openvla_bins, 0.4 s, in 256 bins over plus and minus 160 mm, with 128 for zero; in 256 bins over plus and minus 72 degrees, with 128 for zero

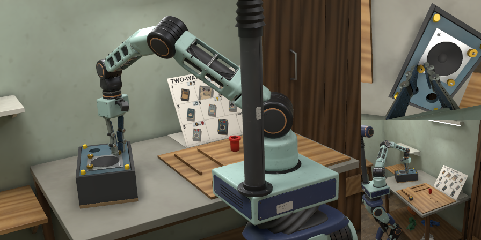R -215 95 1876, 7 95 31, -64 28 -72, 20. Base. Camera 796, -7 -95 -31

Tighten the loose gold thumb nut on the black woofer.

128 128 128 128 124 127 64 128 128 128
